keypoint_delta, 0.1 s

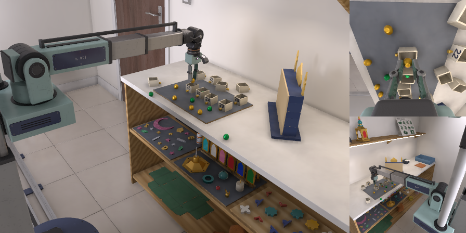R 99 714 1694, 0 100 1, 77 0 64, 22. Base. Camera 801, 0 49 87, 100 -1 0

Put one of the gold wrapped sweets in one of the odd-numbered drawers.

R500521500503500503497500497 B500500500
